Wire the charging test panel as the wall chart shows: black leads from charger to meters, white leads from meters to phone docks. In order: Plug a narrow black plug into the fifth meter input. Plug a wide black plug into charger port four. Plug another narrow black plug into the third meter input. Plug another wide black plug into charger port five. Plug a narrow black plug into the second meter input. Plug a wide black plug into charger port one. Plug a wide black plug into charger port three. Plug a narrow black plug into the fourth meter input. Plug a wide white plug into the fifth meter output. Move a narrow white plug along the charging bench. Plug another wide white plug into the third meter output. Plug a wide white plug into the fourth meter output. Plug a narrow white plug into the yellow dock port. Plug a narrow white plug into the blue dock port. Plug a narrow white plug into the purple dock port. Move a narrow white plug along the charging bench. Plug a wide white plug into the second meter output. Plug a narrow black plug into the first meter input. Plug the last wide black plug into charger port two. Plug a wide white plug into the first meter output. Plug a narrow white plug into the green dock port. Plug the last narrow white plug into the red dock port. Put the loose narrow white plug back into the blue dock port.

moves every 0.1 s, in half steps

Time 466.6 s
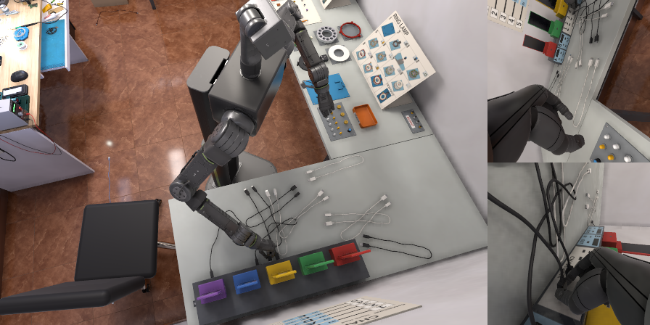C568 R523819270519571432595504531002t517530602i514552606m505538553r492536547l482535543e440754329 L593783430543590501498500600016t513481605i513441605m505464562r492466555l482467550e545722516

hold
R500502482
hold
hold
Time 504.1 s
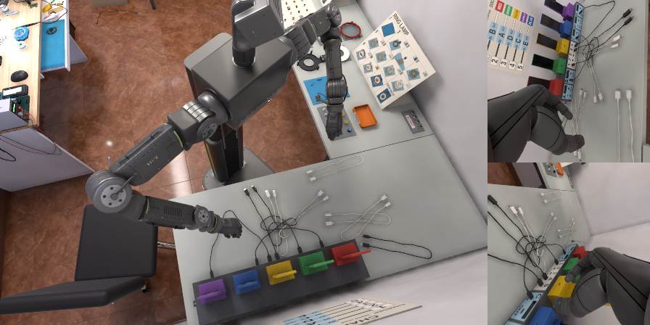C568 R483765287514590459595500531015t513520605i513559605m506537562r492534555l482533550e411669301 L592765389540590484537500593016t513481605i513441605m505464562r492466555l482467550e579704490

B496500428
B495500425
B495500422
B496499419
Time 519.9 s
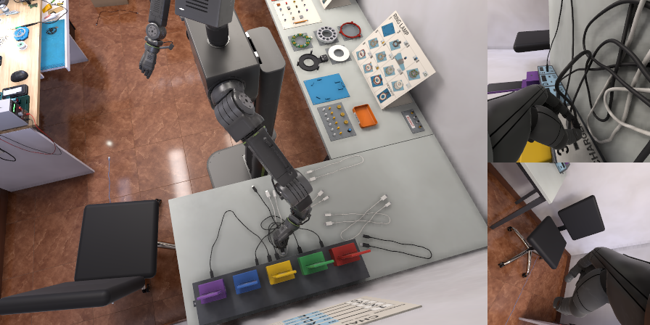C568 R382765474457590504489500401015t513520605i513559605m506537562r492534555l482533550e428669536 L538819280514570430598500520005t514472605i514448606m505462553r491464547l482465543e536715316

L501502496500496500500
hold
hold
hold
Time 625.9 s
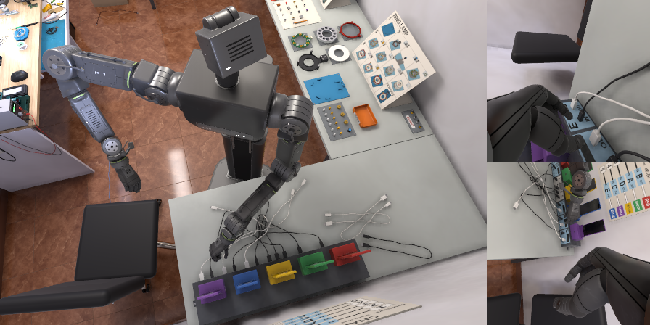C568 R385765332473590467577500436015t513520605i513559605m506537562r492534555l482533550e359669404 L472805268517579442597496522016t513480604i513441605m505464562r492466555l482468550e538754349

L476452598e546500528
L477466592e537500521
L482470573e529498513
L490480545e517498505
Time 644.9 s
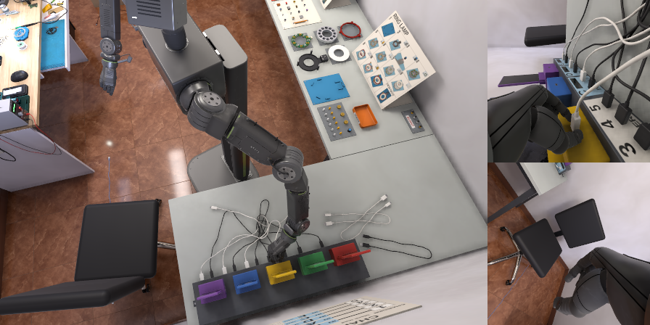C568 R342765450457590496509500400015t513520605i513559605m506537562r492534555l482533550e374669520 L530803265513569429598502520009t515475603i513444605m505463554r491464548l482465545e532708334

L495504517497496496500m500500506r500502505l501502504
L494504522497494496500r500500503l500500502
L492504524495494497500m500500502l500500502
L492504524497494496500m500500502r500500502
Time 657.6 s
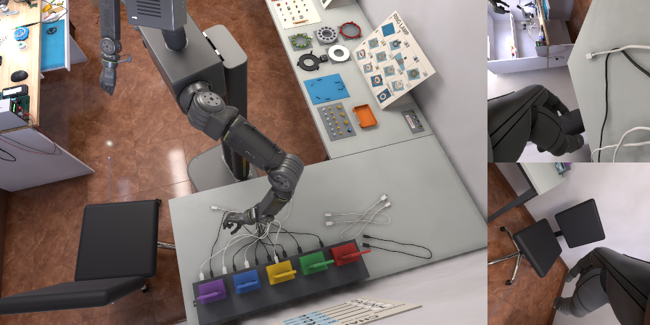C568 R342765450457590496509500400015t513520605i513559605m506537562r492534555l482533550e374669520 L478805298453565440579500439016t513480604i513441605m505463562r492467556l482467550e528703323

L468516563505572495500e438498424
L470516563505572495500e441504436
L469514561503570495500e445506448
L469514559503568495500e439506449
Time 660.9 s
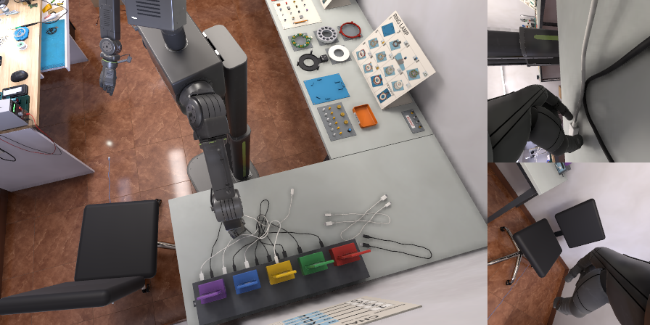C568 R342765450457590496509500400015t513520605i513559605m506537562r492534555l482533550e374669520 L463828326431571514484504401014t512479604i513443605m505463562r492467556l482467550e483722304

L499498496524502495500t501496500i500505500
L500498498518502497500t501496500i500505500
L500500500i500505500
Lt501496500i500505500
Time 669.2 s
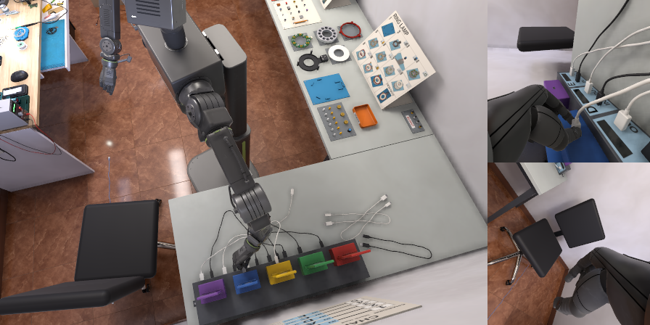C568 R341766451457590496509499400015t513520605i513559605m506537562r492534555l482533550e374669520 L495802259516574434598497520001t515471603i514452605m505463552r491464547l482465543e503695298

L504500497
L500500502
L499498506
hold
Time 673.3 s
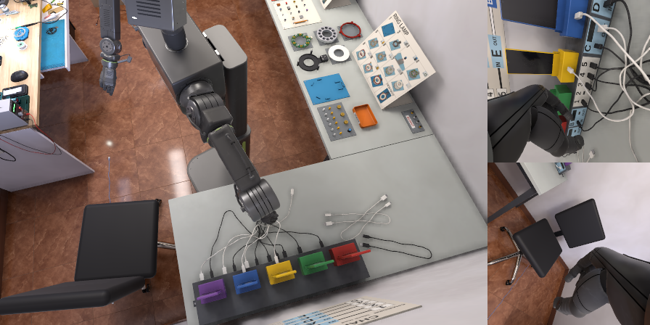C568 R342765450457590496509500400015t513520605i513559605m506537562r492534555l482533550e374669520 L528789310562578513480499598016t512481604i512441605m505464562r492466555l482467550e507687299

L552506557498430502500
L552510557498428502500
L554518559498430502500
L557526562496430503500
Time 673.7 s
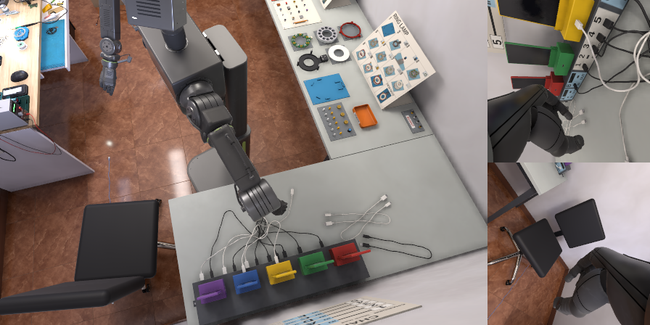C568 R342765450457590496509500400015t513520605i513559605m506537562r492534555l482533550e374669520 L536791321551579536443500582016t512481604i512441605m505464562r492466555l482467550e507687299

L565542571496434503500
L570560578496436503500
L575576581498440502500
L573588582498440502500
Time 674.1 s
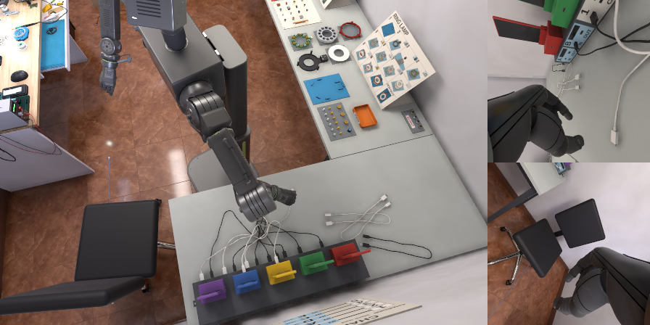C568 R342765450457590496509500400015t513520605i513559605m506537562r492534555l482533550e374669520 L548801335534580550417500555016t512481604i512441605m505464562r492466555l482467550e506696300

L562590569498440500500
L546586550498442500500
L528576527496448501500
L514566509496456501500
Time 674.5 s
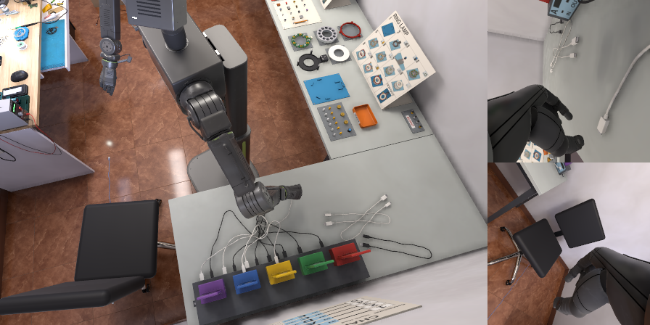C568 R342765450457590496509500400015t513520605i513559605m506537562r492534555l482533550e374669520 L555815344515580558403501525016t512481604i512441605m505464562r492466555l482467550e504711305

L504548501496468501500
L502528498
hold
hold
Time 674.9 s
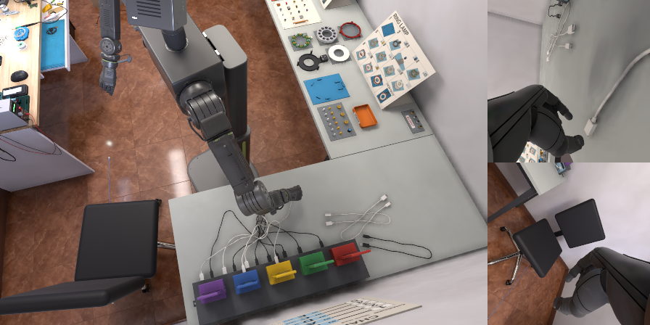C568 R342765450457590496509500400015t513520605i513559605m506537562r492534555l482533550e374669520 L555820344509581558401501514016t512481604i512441605m505464562r492466555l482467550e504716308

hold
L500502500
L498514500
L498528498500500502500
L498538498
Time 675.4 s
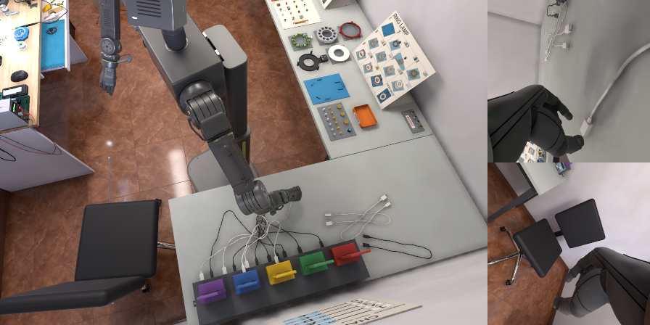C568 R342765450457590496509500400015t513520605i513559605m506537562r492534555l482533550e374669520 L555822344509581558401501514016t512481604i512441605m505464562r492466555l482467550e504717309

L497540496
L498528498
hold
L498504500
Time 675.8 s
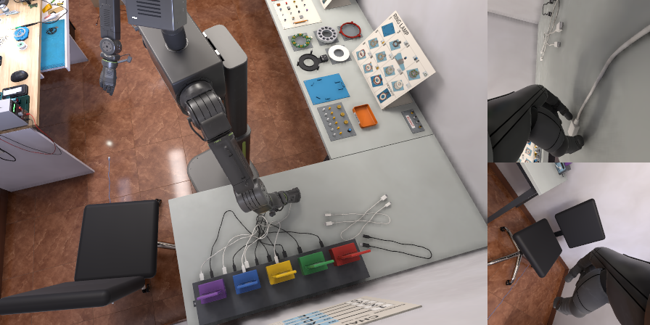C568 R342765450457590496509500400015t513520605i513559605m506537562r492534555l482533550e374669520 L554827343508581558401500514016t512481604i512441605m505464562r492466555l482467550e503722312

hold
hold
L500500500t500498500i500504500
L500498500t500496500i500506500
Li501506500
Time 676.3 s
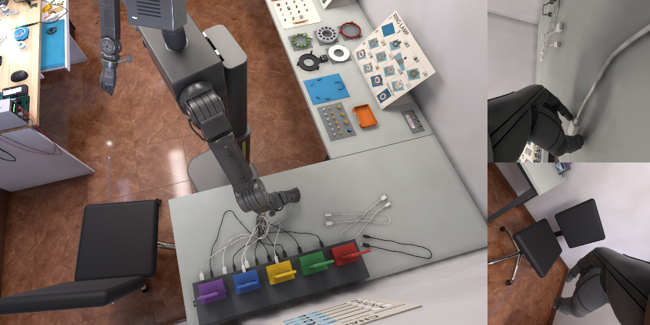C568 R342765450457590496509500400015t513520605i513559605m506537562r492534555l482533550e374669520 L554827343508581558401500514014t512479604i512443606m506464562r492466555l482467550e503722312

Lt500496501i501507500
Lt500497501i501506500
Lt500496500i500506500
Lt500494500i500507500
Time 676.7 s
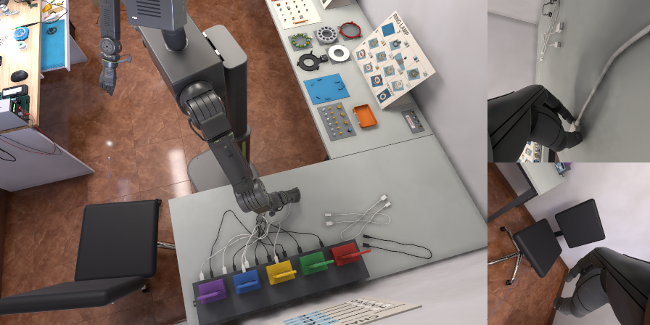C568 R342765450457590496509500400015t513520605i513559605m506537562r492534555l482533550e374669520 L554827343508581558401500514006t512475605i513450606m505464562r492466555l482467550e503722312

Lt500494500i501507500
Lt501496499i501505498
Lt501492497i502509496m500500499r500500499l500500499
Lm500500497r500500497l501500498
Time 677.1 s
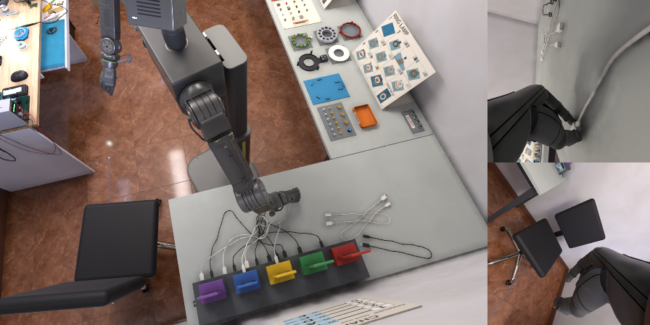C568 R342765450457590496509500400015t513520605i513559605m506537562r492534555l482533550e374669520 L554827343508581558401500514004t512474605i513452606m505464562r492466555l482467550e503722312

Lt501493498i501506498
Lm500500497l501500498
Lm500500497r500500498l500500498
Lr500500498
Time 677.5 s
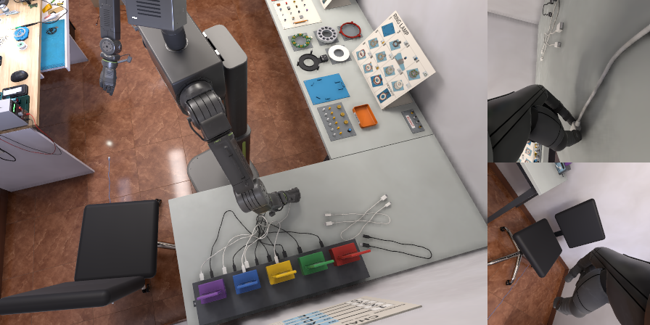C568 R342765450457590496509500400015t513520605i513559605m506537562r492534555l482533550e374669520 L554827343508581558401500514003t513474605i514452606m506464559r492466552l483467547e503722312

L500486498
L493462495
L474444481500506500500
L446442466500520500500m500499499r500499499l500499499
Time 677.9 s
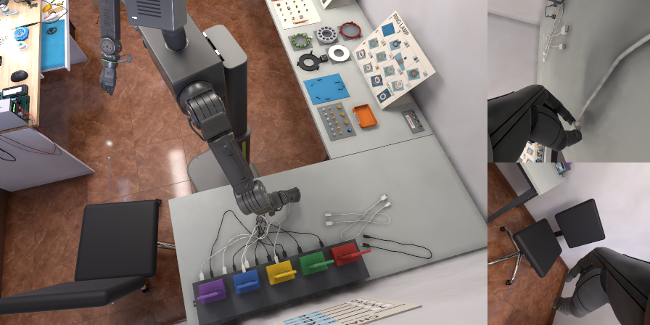C568 R342765450457590496509500400015t513520605i513559605m506537562r492534555l482533550e374669520 L553822342509581558401500515003t513474605i514452606m506463557r492466551l482467546e503717308

L421450448500532500500t501493498i501508497
L402464438500538500500t501491498i501509497m500500498r500499498
L392472429500540500500t501490497i501510496m500500498l500499499
L390478426500540500500t501488497i502511496m500500498r500499498l500499498
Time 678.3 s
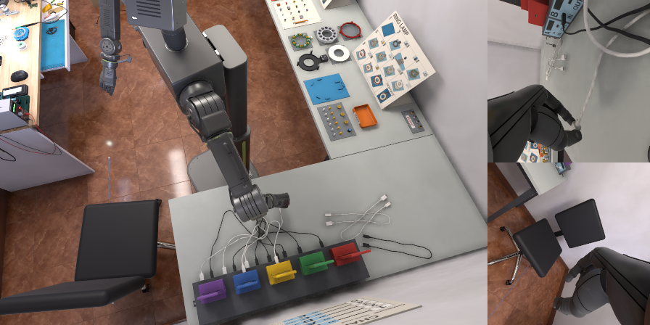C568 R342765450457590496509500400015t513520605i513559605m506537562r492534555l482533550e374669520 L538815332520581555406500534003t513474605i513452606m506463555r492465549l482466545e501707301

L394480427500544500500t501487496i502512495m500500498
L399480430500550500500i502513495m500499498r500499498
L408482434500558500500l500499499
L414482437500566500500
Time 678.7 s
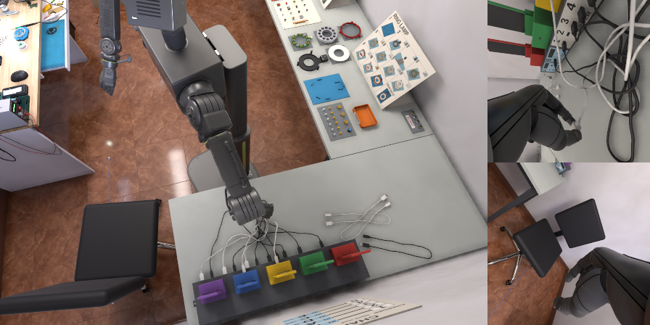C568 R342765450457590496509500400015t513520605i513559605m506537562r492534555l482533550e374669520 L521811320535581548419500559004t513473605i513453605m506462553r492464547l482465543e498704299

L419482440500570500500
L423482442500570500500
L425482441500570502500e480498492
L425482441498572502500
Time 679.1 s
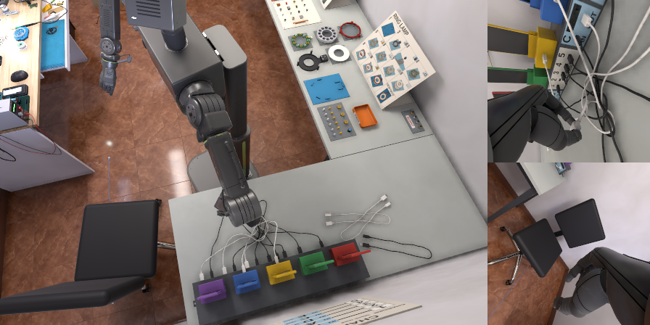C568 R342765450457590496509500400015t513520605i513559605m506537562r492534555l482533550e374669520 L509808309551581531449499586004t513473605i513453605m506462553r492464547l481465543e495703297

L425482441498572500500
L428484443498572500500e473494489
L430484442500572500500e462488483
L430482442500572500500e462484483
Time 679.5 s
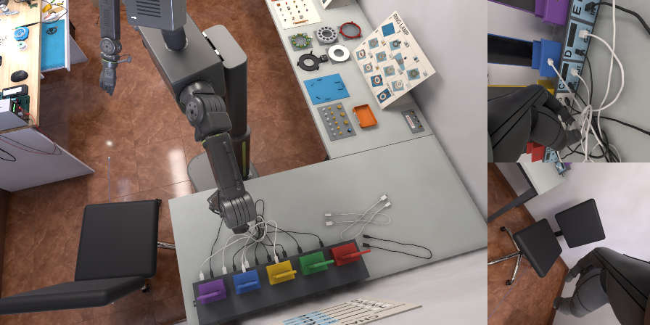C568 R342765450457590496509500400015t513520605i513559605m506537562r492534555l482533550e374669520 L496805299558581507489499599004t512473605i513453605m506462553r492464547l481465543e491702295

L430480442500570500500e484482489
L432480444498570500500e507482497
L432482444498570500500e527482503
L434482444498570500500e534482506
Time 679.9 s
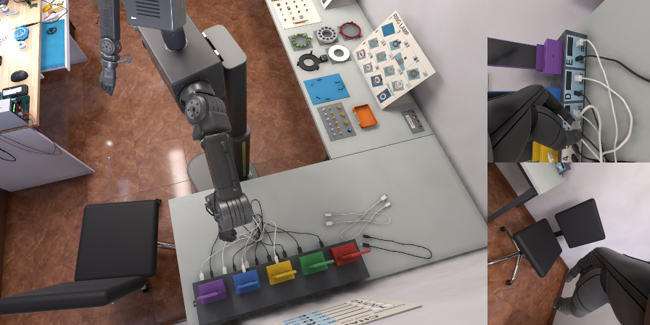C568 R341765450457590496509500400015t513520605i513559605m506537562r492534555l482533550e374669520 L484802288556581483530499595004t512473605i513453605m506462553r492464547l481465543e490699294

L434482442500570500500e534478506
L436482441500570502500
L435480439500572502500
L435480439500572502500
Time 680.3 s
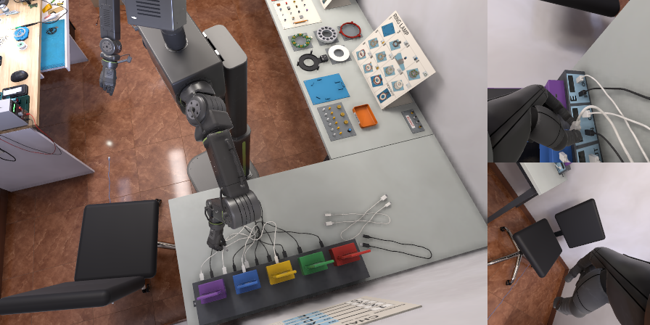C568 R342765450457590496509500400015t513520605i513559605m506537562r492534555l482533550e374669520 L472799277545581462566499575004t512473605i513453605m506462553r492464547l481465543e495695295

L439482439498570502500
L447488439498568502500
L462498440500560502500t502487495
L480510439500548500500
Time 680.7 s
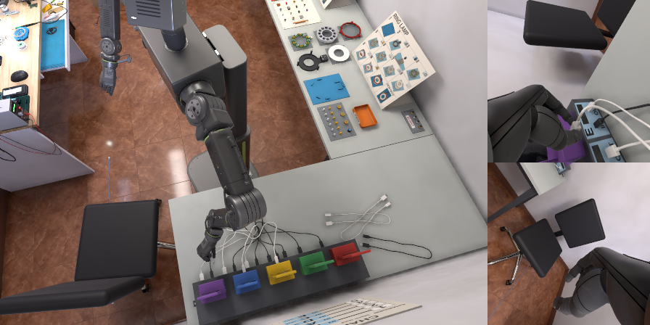C568 R342765450457590496509500400015t513520605i513559605m506537562r492534555l482533550e374669520 L461797266526581447590500543004t512473604i513453605m506462553r492464547l481465543e498691295

L496520440500534500500
L507526444500526500500
L512522457500518500500
L510514476
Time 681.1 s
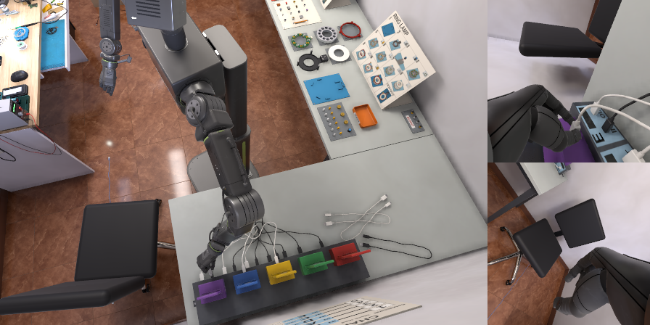C568 R342765450457590496509500400015t513520605i513559605m506537562r492534555l482533550e374669520 L461801256516581443596499526003t512473604i513453605m506462553r492464547l481465543e496693295

Lt503489497i502511496
Lt502493499i501507498
L502498502t502494499i501506498m500501501r500500501l501501501
Lm500501502
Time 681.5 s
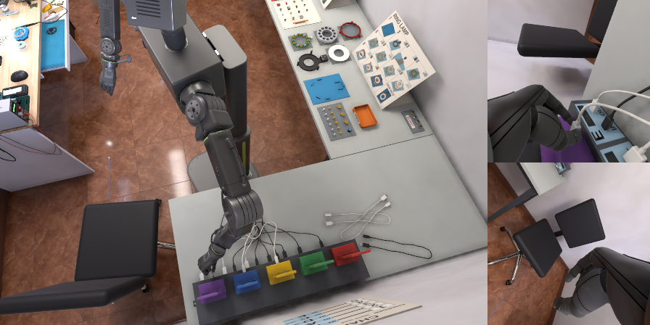C568 R342765450457590496509500400015t513520605i513559605m506537562r492534555l482533550e374669520 L461802255515581443597499525004t513474605i513452606m506462553r492464547l482465543e496694295

Lr500501502l501501502
L502498500i501506498
L499500494492502502500
L498500490486502503500
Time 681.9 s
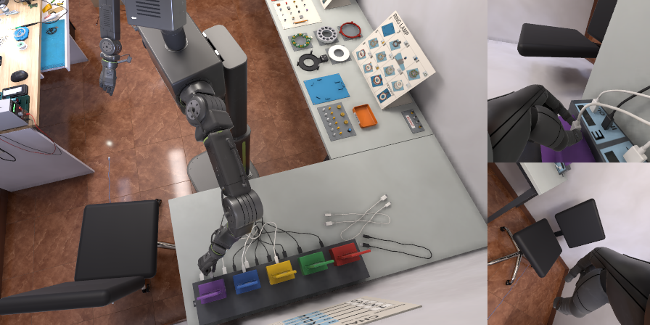C568 R342765450457590496509500400015t513520605i513559605m506537562r492534555l482533550e374669520 L461802255515580443597500525004t513474605i513452606m506463555r492465549l482466545e496694295

L496502491486502503500
hold
L499502496
L500502492
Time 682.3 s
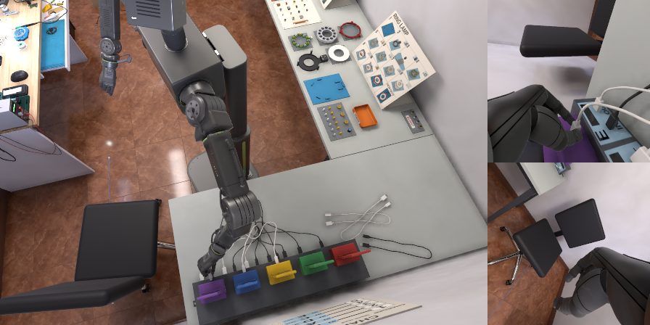C568 R342765450457590496509500400015t513520605i513559605m506537562r492534555l482533550e374669520 L460802253513577438597502524004t513474605i513452606m506463555r492465549l482466545e494696295

L500502490
L500502488
L500502492
L503500493t499493498i501507498m500500501
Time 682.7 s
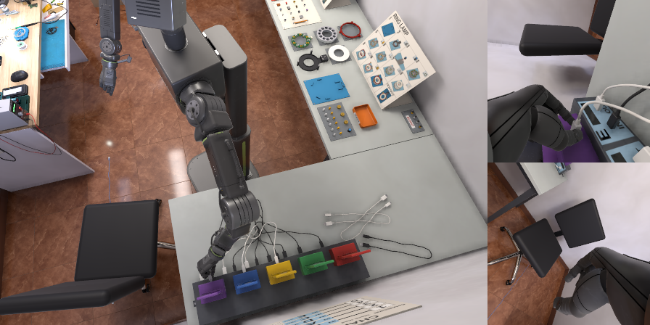C568 R342765450457590496509500400015t513520605i513559605m506537562r492534555l482533550e374669520 L460803251513577438597502524004t515474605i513452606m506463555r492465549l482466545e494697295

Lt498492497i501508497
Lt498491497i501509496m500500499r500499499l500500499
Lt498490497i502511496l500499499
Lt499488497i502512496m500500498r499499498
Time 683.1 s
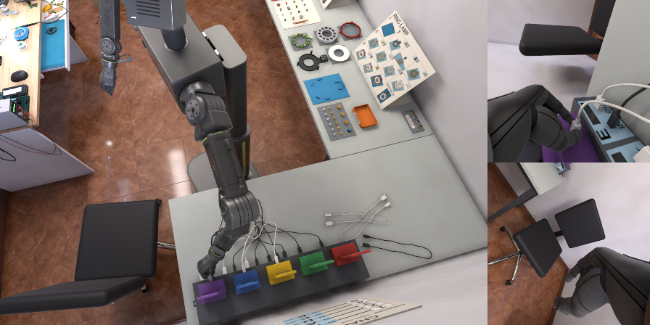C568 R341765450457590496509500400015t513520605i513559605m506537562r492534555l482533550e374669520 L460803251513577438597502524003t514473604i513452605m506463555r492464549l482466544e494697295

Lt499487496i502513495l500499499
hold
L501500496r500500499
Lm500499499
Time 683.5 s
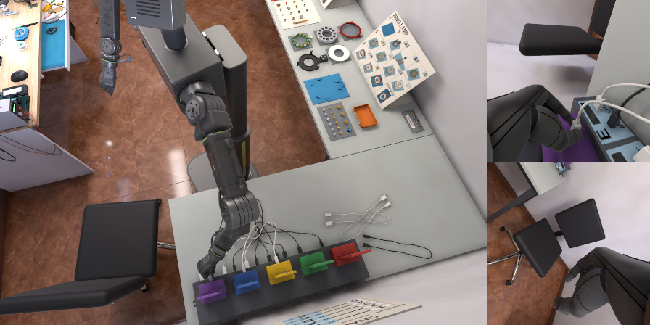C568 R341765450457590496509500400015t513520605i513559605m506537562r492534555l482533550e374669520 L460803251514577438597502524003t514473604i513453605m506463554r491464547l482465543e494697295

hold
L501498496
hold
hold
